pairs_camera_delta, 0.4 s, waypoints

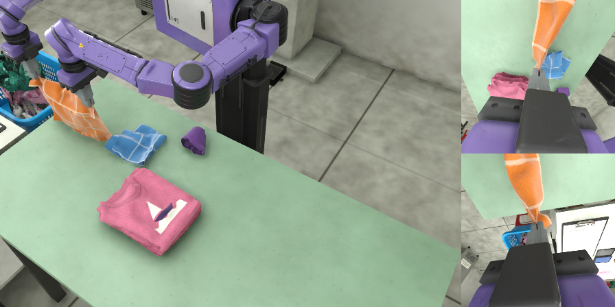R -589 -240 1280, 0 65 76, -54 64 -54, 2. L -402 -148 1200, 0 65 76, 54 -64 54, 2. Base. Camera 1835, 0 -65 -76

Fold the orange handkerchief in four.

R: position x=+0 y=+0 z=+0 grip=-2 | L: position x=+0 y=+0 z=+0 rotation rx=+0.0 ry=+0.0 rz=-0.1 grip=-1 | base forward=+0 left=+0 turn_left=+0.0
